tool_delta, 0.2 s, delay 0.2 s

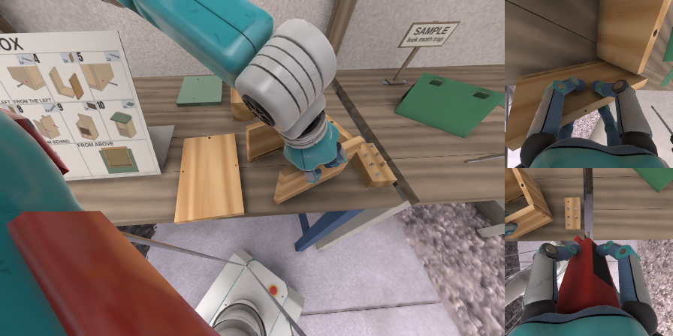R 387 113 124, -4 90 43, 74 32 -60, 34, tips 0 -25 122, 22 0 122, 0 23 122, -26 0 122. L 130 267 198, 47 86 20, 23 -34 91, 17, tips 0 14 122, 16 0 122, 0 -16 123, -16 0 122. Base. Head 35 55. Camera 1225, 0 82 57, 100 0 0

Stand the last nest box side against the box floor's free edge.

R500500499500500500485t500539470i454501452m498452450r550501448 L507501506499500500485t501473481i455496443m501545440r544497442 B500500500
